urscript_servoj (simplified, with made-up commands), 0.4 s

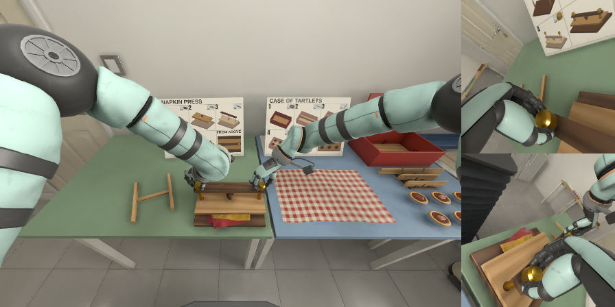R joints 119 47 -136 92 -10 47 62, 479 -110 125, 0 0 -100, -24 97 0, 24, tips 13 20 105, 20 57 105, 6 57 106. L joints 128 27 -130 105 117 -78 173, 479 116 125, 0 0 -100, -51 -86 0, 23, tips 12 -21 105, 20 -58 105, 6 -57 105. Torso joints 239. Base. Head 0 34. Camera 151 -1 571, 74 0 -67, 0 -100 0
right: servoj([2.0820, 0.8166, -2.3677, 1.6118, -0.1693, 0.8210, 1.0770])
right: rq_move(179)
right: set_thumb([0.013, 0.020, 0.105])
right: set_index([0.020, 0.057, 0.105])
right: set_middle([0.006, 0.057, 0.106])
left: servoj([2.2420, 0.4716, -2.2705, 1.8304, 2.0356, -1.3686, 3.0112])
left: rq_move(182)
left: set_thumb([0.012, -0.021, 0.105])
left: set_index([0.020, -0.058, 0.105])
left: set_middle([0.006, -0.057, 0.105])
set_torso([0.239])
set_base([0.000, 0.000, 0.0000])
set_head([0.0015, 0.5987])

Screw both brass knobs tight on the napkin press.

right: servoj([2.0503, 0.7974, -2.3309, 1.5436, -0.2763, 0.9550, 0.9940])
right: rq_move(234)
right: set_thumb([0.014, 0.032, 0.102])
right: set_index([0.019, 0.051, 0.103])
right: set_middle([0.005, 0.050, 0.103])
left: servoj([2.3037, 0.3676, -2.3631, 1.7576, 2.2010, -1.2967, 3.0024])
left: rq_move(230)
left: set_thumb([0.013, -0.029, 0.103])
left: set_index([0.019, -0.054, 0.105])
left: set_middle([0.005, -0.052, 0.104])
set_head([0.0012, 0.5957])
